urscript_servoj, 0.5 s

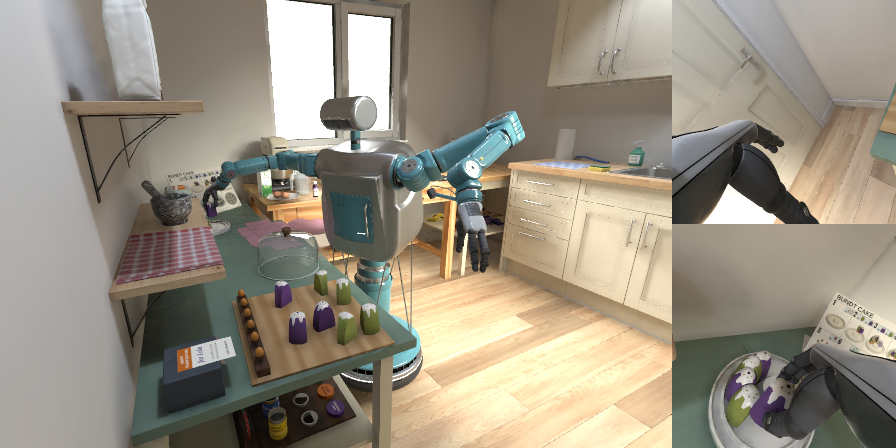R joints 106 113 -98 88 59 -57 77, 326 -769 138, 24 2 -97, 8 -100 0, 40, tips 15 18 124, 23 72 125, 6 73 125. L joints 57 130 -55 134 70 -50 73, 349 530 210, 0 0 -100, -73 -68 0, 96, tips 15 12 123, 21 -106 124, 4 -106 125. Torso joints 181. Base. Camera 1170 808 556, -72 -63 -30, -65 76 -2
servoj([1.8475, 1.9743, -1.7102, 1.5440, 1.0218, -0.9919, 1.3408]) # right
rq_move(149) # right
set_thumb([0.015, 0.018, 0.124]) # right
set_index([0.023, 0.072, 0.125]) # right
set_middle([0.006, 0.073, 0.125]) # right
servoj([0.9897, 2.2718, -0.9584, 2.3400, 1.2163, -0.8713, 1.2818]) # left
rq_move(0) # left
set_thumb([0.015, 0.012, 0.123]) # left
set_index([0.021, -0.106, 0.124]) # left
set_middle([0.004, -0.106, 0.125]) # left
set_torso([0.181])
set_base([0.000, 0.000, 0.0000])

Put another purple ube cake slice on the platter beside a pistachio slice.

servoj([1.8238, 1.9386, -1.8458, 1.4918, 1.0032, -0.8544, 1.4187]) # right
rq_move(187) # right
set_thumb([0.015, 0.027, 0.122]) # right
set_index([0.023, 0.067, 0.124]) # right
set_middle([0.006, 0.068, 0.123]) # right
set_base([0.000, 0.000, -0.0001])
